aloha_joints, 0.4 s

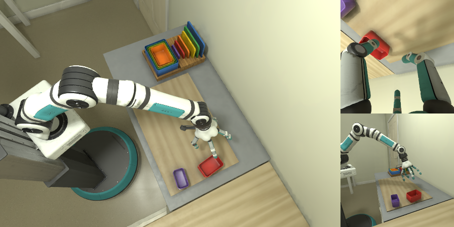R joints 45 41 82 -13 38 -21, 533 -529 167, 14 -34 -93, 95 -23 22, 144, tips 0 -74 147, 29 -9 147, 44 61 147, -53 73 146, -87 -28 145. Torso joints 733. Base. Camera 227 -546 1104, 26 23 -94, 71 -71 2
[0.792, 0.720, 1.426, -0.230, 0.658, -0.365, 0.91, 0.000, -0.074, 0.147, 0.029, -0.009, 0.147, 0.044, 0.061, 0.147, -0.053, 0.073, 0.146, -0.087, -0.028, 0.145, 0.733, 0.000, 0.000, 0.000]

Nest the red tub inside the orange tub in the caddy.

[0.900, 0.935, 1.072, -0.386, 0.884, -0.760, 0.91, 0.000, -0.074, 0.147, 0.029, -0.009, 0.147, 0.044, 0.060, 0.147, -0.053, 0.073, 0.146, -0.087, -0.028, 0.145, 0.733, 0.000, 0.000, 0.000]
